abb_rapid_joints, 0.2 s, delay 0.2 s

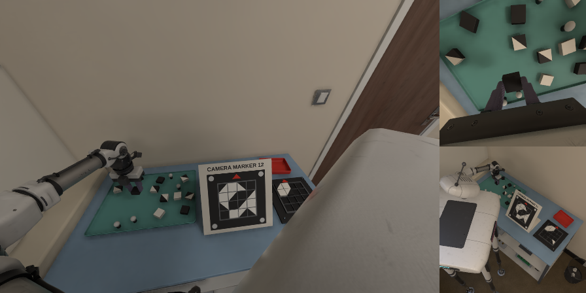R joints -40 101 101 90 -100 -79 -8, 800 -36 117, 1 0 -100, -64 -77 -1, 35. Torso joints 662. Base. Head -40 37. Camera 236 -56 668, 61 -52 -60, -65 -76 0
MoveAbsJ [-40.1,100.7,101.2,89.9,-100.5,-78.8,-8.3], vmax, fine, tool0;
g_MoveTo 34.9;
Set_torso [662.1];
Set_base [0.0,0.0,0.0];
Set_head [-40.4,36.9];

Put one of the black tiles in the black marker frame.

MoveAbsJ [-47.3,105.6,96.9,113.7,-102.0,-77.6,-18.0], vmax, fine, tool0;
g_MoveTo 25.0;
